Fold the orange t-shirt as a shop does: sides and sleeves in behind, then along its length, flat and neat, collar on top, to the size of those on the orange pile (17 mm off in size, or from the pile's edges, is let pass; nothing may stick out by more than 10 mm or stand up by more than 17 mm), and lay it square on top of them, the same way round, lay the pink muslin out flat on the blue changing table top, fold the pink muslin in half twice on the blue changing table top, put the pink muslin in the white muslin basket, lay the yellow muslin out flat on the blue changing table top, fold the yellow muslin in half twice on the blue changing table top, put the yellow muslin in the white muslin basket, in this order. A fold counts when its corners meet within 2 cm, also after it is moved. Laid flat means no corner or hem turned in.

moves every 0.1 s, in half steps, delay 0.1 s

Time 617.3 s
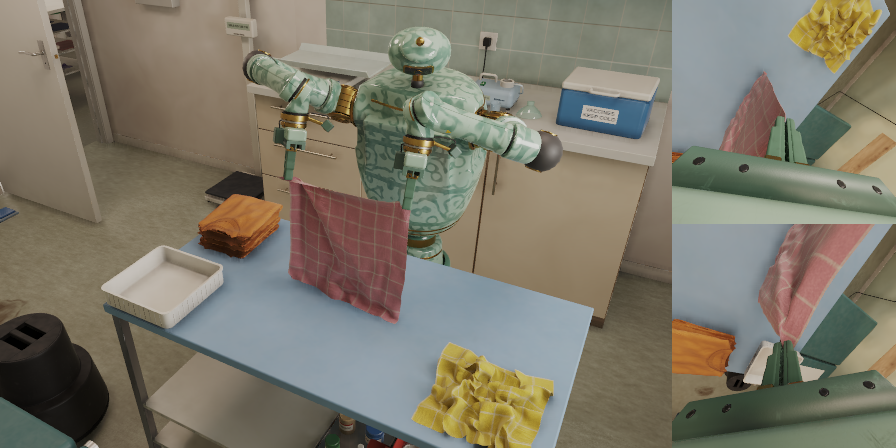C531 R466666579486595474526478406002e442617658 L537666540485595474487472405002e613637557

R518538532506500498500 L516538532506500496500
R518538532506500496500 L518540532506500496500
R518540534506500496500 L518540534506500498500
R518540536506500496500 L518540534506500498500
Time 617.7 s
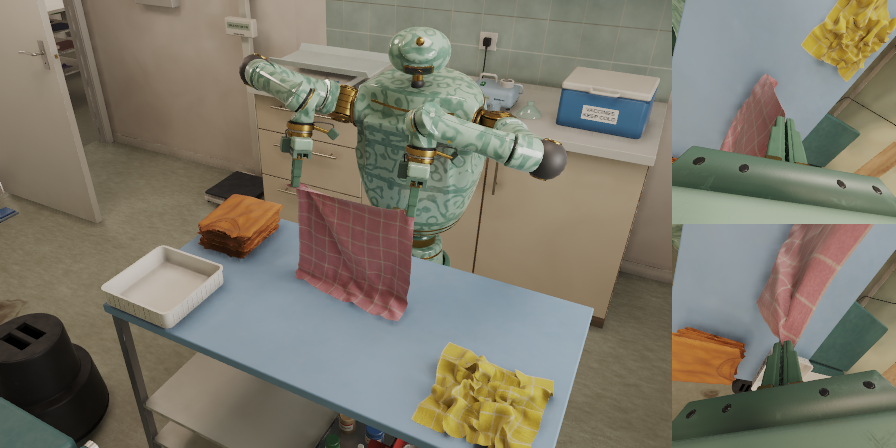C531 R470674586488597478526481405002e439620660 L541674547488597478487476404002e616642556

R520538536506500496500 L520540534506500496500
R520540536506500496500 L522540536506500496500
R520540536506500498500 L520538536506500496500
R518540536506500498500 L520540536506500496500
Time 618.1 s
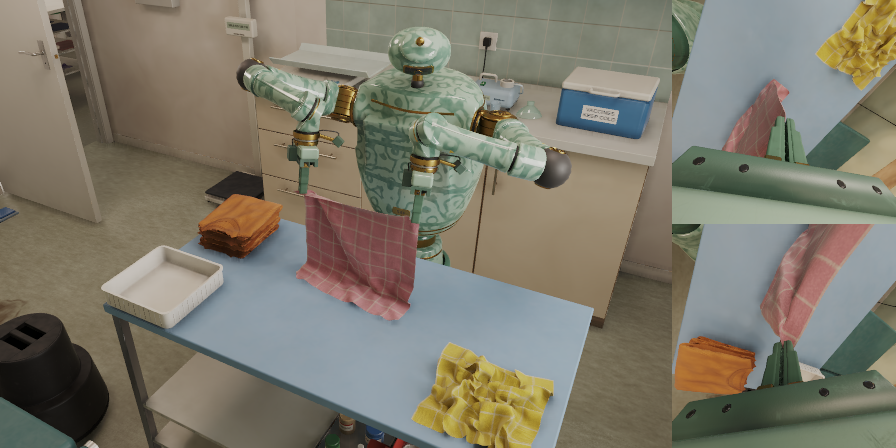C531 R474683593490598481526485405002e436624661 L545683554489598482486480403002e620647555

R518538536506500496500 L520538536506500496500
R518538534506500496500 L518538534506500496500
R518538532506500498500 L518538532506500496500
R518536532506500498500 L518538532506500496500
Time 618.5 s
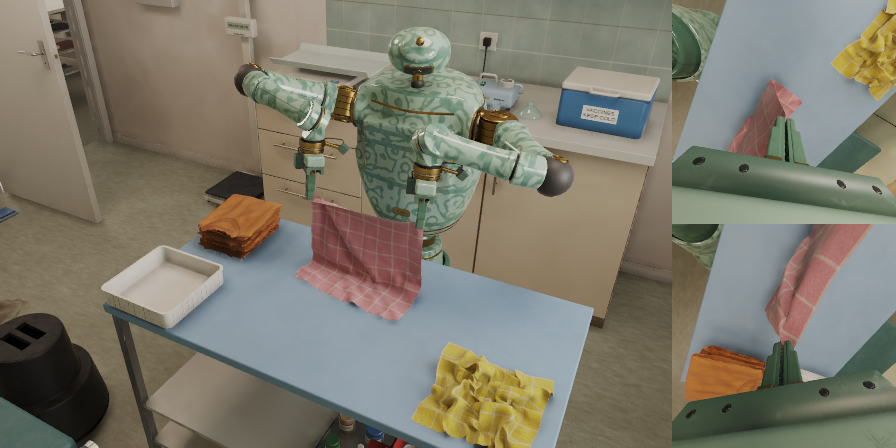C531 R478693601492599486525488404002e434628662 L549692562492599486485485402002e622653555

R516534532506500496500 L518536532506500498500
R516534530506500496500 L516532530506500498500
R516532528506500498500 L516532528506500496500
R514530526504500498500 L514530524
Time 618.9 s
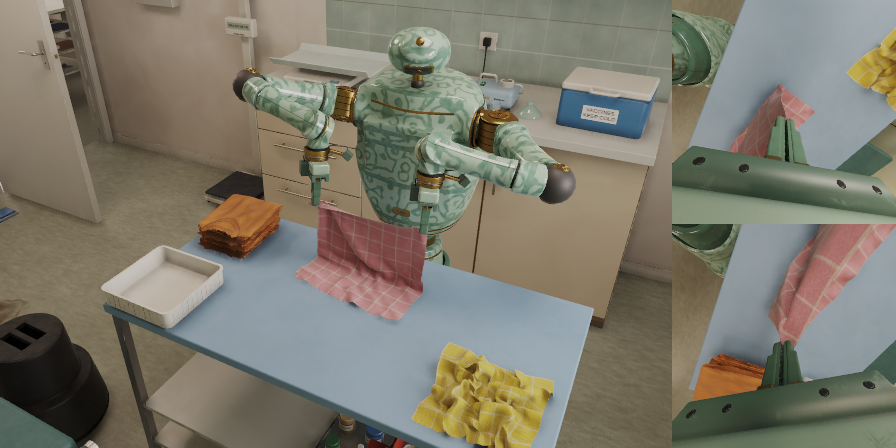C531 R482699607494599490525491404002e433631662 L552699568494599490485489402002e624657556

R512528524504500498500 L514528524504500498500
R512526524504500498500 L512526522504500498500
R510522520504500498500 L512524520504500498500
R510520518504500498500 L510520518
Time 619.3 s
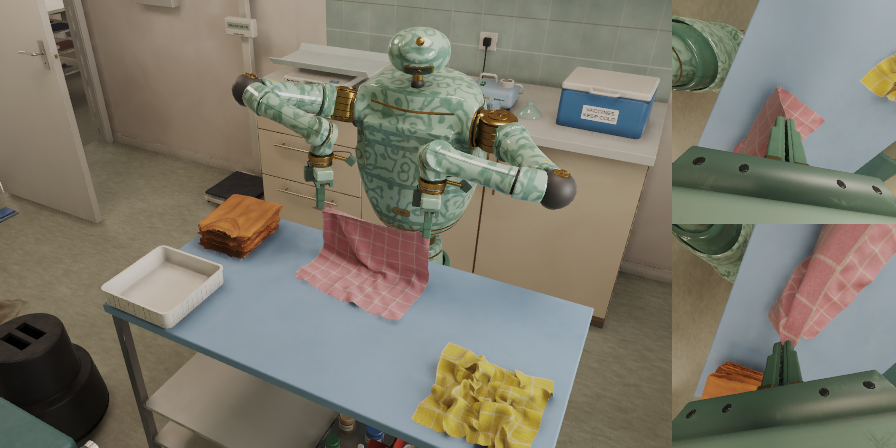C531 R484705612496600492525494403002e432634662 L555705573495600493485492401002e625661556

R508518516 L510516516502500498500
R506510512502500500500 L506510510
hold
hold
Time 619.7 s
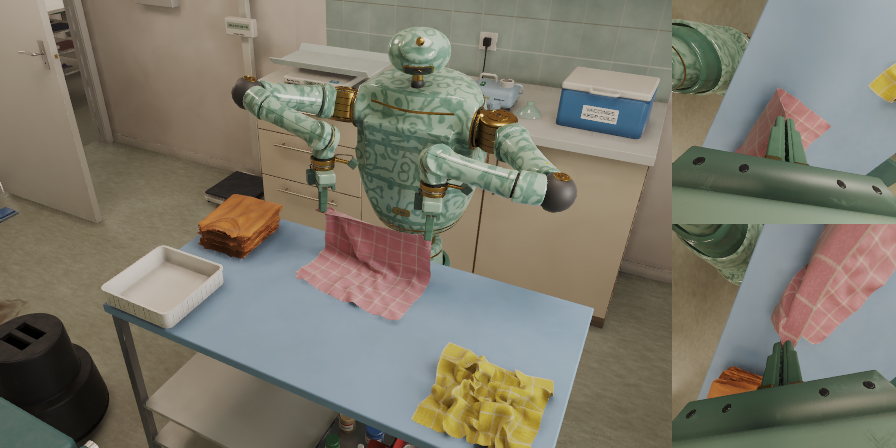C531 R486708614497600494525495403002e432636661 L556708575496600494485493401002e626663557

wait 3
R504502506 L504502504
R508508512502500500500 L506506508502500500500
R512512518502500498500 L508508510
R516512522504500498500 L508508512502498498500
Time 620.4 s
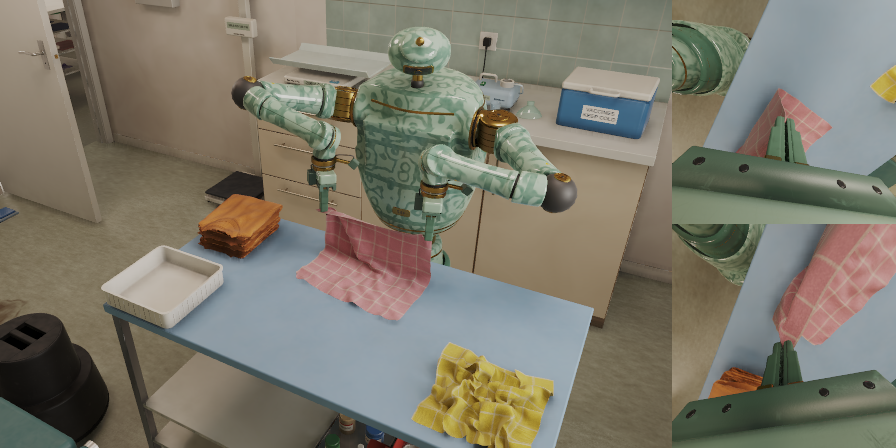C531 R486709615497600495525496403002e432637661 L557709576496600494485494401002e627664557

R518514526504500498500 L510510514
R518516528504502498500 L510512516502500498500
R518516528504502498500 L510512516
R518516526 L510512516502500498500
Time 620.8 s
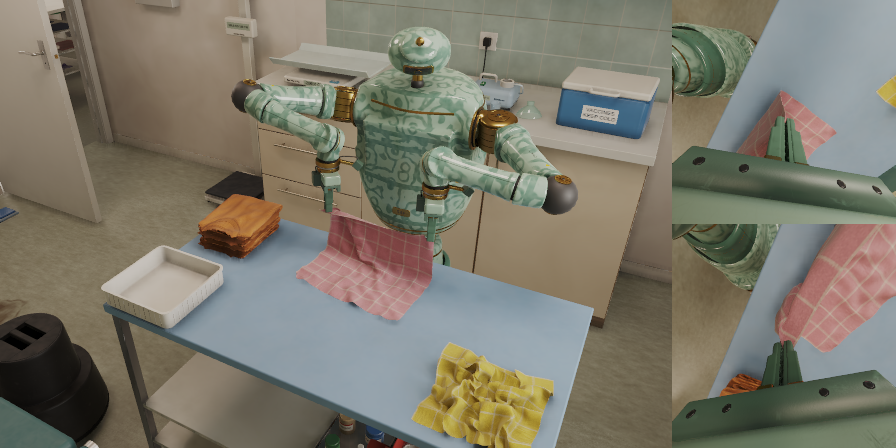C531 R490713621498600497524498403002e432639660 L559712579497600496485495401002e628666557

R518514524504500498500 L510512514
R516512524 L510510514502500500500
R514510520502500498500 L508508512502500500500
R512510516502500498500 L506506510
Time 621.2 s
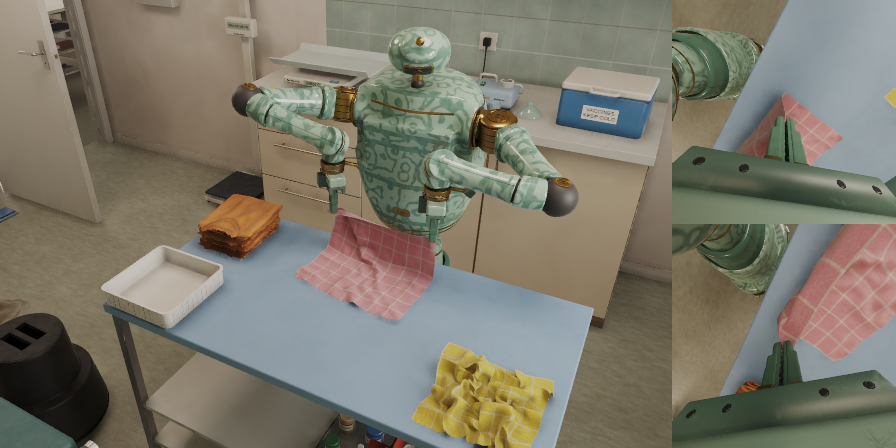C531 R493715626499600499524499403002e432641658 L561714582498600497485496401002e628667558

hold
hold
R500498502 L500500500
hold
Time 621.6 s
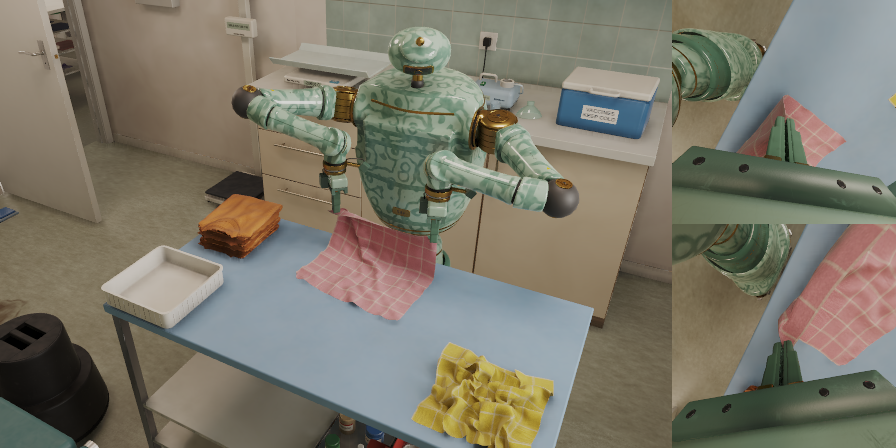C531 R495717628500600500524500403002e432642658 L561715583498600497485497401002e629668558

hold
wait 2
R496498492 L496496492
R490494484500502500500 L490494484502498500500
R486492480 L484494478502496498500
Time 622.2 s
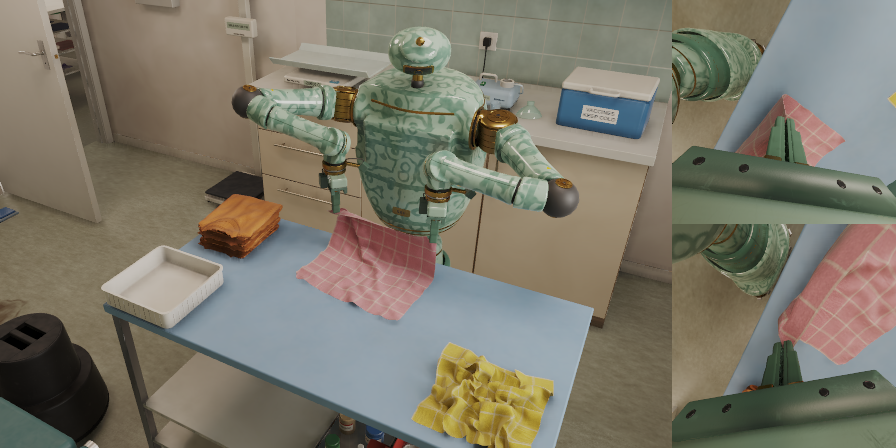C531 R494716626500600500524500403002e432642658 L561715582498600497485497401002e629668558

R486492478 L482494474502494498500
R484494474500502502500 L482494472500494500500
R482496472 L482496470500494500500
R482496470 L480496468502494500500
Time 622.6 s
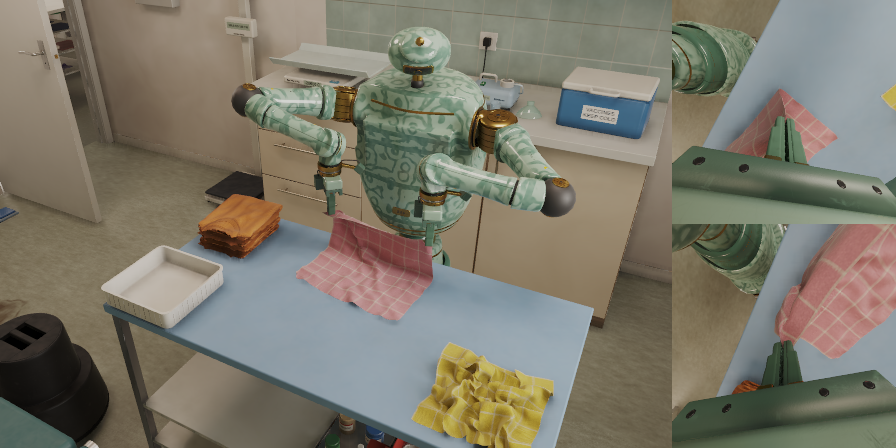C531 R491715621500600500522500402002e432641659 L557714576499600499489499401002e626667557

R480498468500502500500 L476498466502494500500
R478500466 L476500464500494500500
R478504466 L476502462500494498500
R476510464498502500500 L474506462500494500500
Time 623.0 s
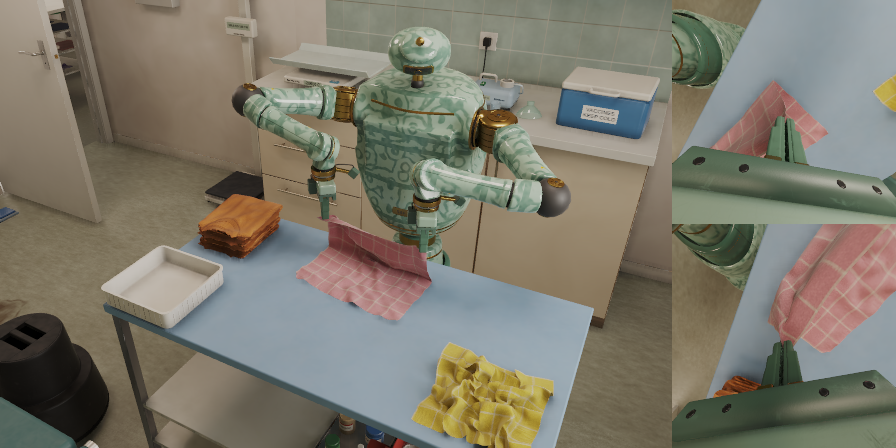C531 R486715614500600500521501402002e432641658 L552714569500600500494500400002e623667556

R476514464 L472512460500492500500
R476518464e504502490 L474518460500492500500
R476522464500502502500 L474522462498492500500
R476524466 L474526464498492502500
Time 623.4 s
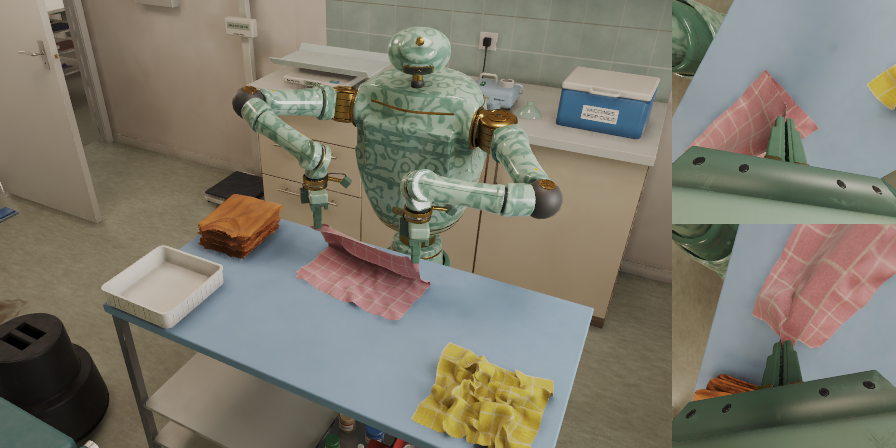C531 R481719605500600500520500402002e433642655 L546717559501600500500500400002e617668555

R478524468500502500500 L476526464500492502500
R478526470 L478528466500492500500
R480530472 L478530468498492500500
R482532474498502500500 L480534472498490500500
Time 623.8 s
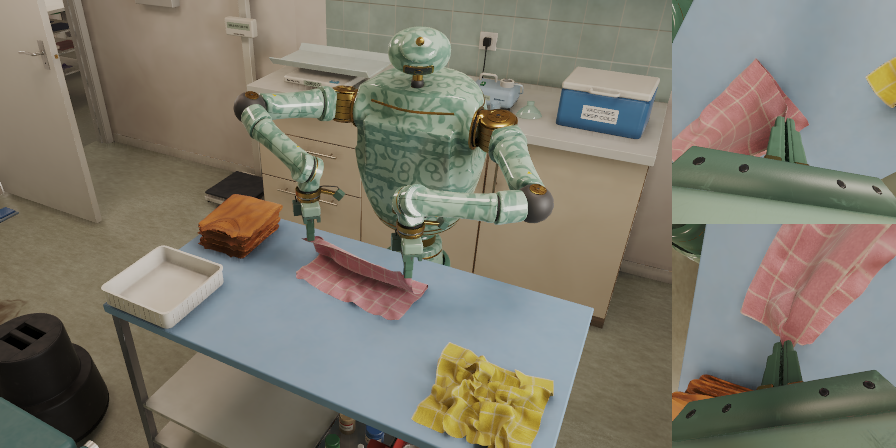C531 R477724599500600501519501402002e434645653 L541723552501600501505501400002e614670555

R482530474 L482536474498490502500
R484530478500502500500 L484536476500492502500
R488530480 L486534478500492500500
R490530484 L488532484500492500500
